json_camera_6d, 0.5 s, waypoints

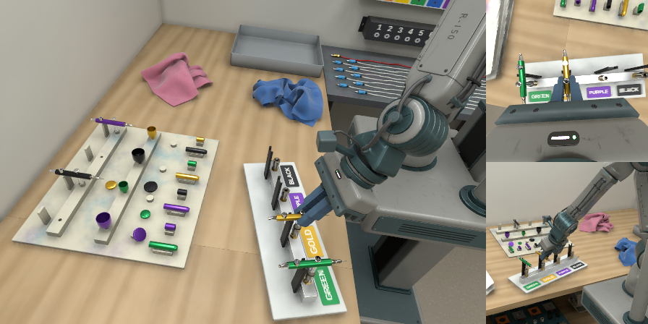R 107 94 546, -55 63 54, -14 -71 69, 11. Base. Camera 1341, 9 -71 -70
{"arm": {"position": [0.107, 0.094, 0.546], "rotation": [-0.821, -0.311, -0.479, -0.136, -0.708, 0.693], "gripper": 0.011}, "base": [0.000, 0.000, 0.000]}

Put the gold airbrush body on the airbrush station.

{"arm": {"position": [0.107, 0.101, 0.554], "rotation": [-0.826, -0.315, -0.467, -0.125, -0.706, 0.697], "gripper": 0.000}, "base": [0.000, 0.000, 0.000]}
